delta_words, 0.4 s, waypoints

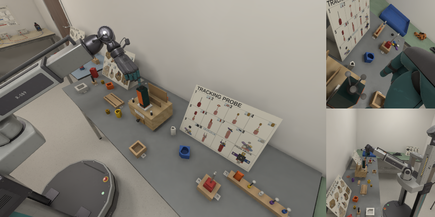R -167 413 631, 2 100 5, 72 2 -70, 37, tips 15 9 122, 15 86 123, 6 37 86, -9 32 79, -18 32 70. Base. Camera 756, -4 70 71, 100 6 0

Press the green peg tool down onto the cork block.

R left 70 up 5 near 45 tipleft 1 close 1t500500500i500500500m500500500r500499499l501500500 B500501500
